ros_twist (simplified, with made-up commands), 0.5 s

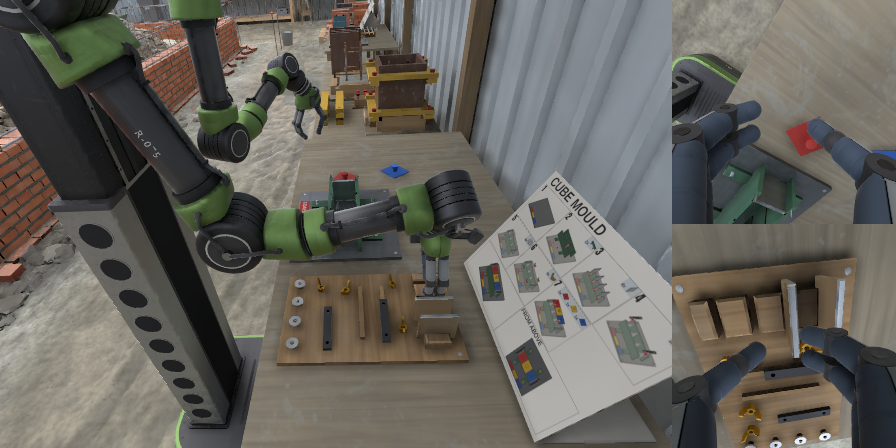R 542 -153 963, 0 -10 -99, 0 -99 10, 29, tips 0 -24 145, 12 22 146, -12 22 146. L 254 528 1013, 0 0 -100, 87 50 0, 39, tips 0 29 145, 12 -27 147, -12 -28 147. Base. Camera 390 -656 1500, -5 80 -60, 100 2 -6

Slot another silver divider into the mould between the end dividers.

right_twist: {linear: {x: 0.012, y: -0.015, z: -0.005}, angular: {x: 0.00, y: 0.00, z: 0.00}}
right_gripper: {position: 0.029}
right_thumb: {thumb_x: 0.000, thumb_y: 0.000, thumb_z: 0.000}
right_index: {index_x: 0.000, index_y: 0.000, index_z: 0.000}
right_middle: {middle_x: 0.000, middle_y: 0.000, middle_z: 0.000}
left_twist: {linear: {x: 0.000, y: 0.000, z: 0.000}, angular: {x: 0.00, y: 0.00, z: 0.00}}
left_gripper: {position: 0.039}
left_thumb: {thumb_x: 0.000, thumb_y: 0.000, thumb_z: 0.000}
left_index: {index_x: 0.000, index_y: 0.000, index_z: 0.000}
left_middle: {middle_x: 0.000, middle_y: 0.000, middle_z: 0.000}
cmd_vel: {linear: {x: 0.000, y: 0.000}, angular: {z: 0.000}}
